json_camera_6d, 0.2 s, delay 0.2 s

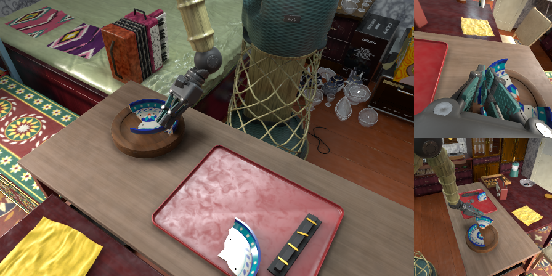R -132 -54 993, -59 81 9, -66 -53 53, 6. Camera 829, 1 -68 -73
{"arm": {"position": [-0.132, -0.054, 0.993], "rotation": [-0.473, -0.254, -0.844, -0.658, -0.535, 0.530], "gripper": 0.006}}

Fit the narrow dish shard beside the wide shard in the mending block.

{"arm": {"position": [-0.147, -0.047, 1.013], "rotation": [-0.470, -0.260, -0.843, -0.651, -0.542, 0.531], "gripper": 0.000}}
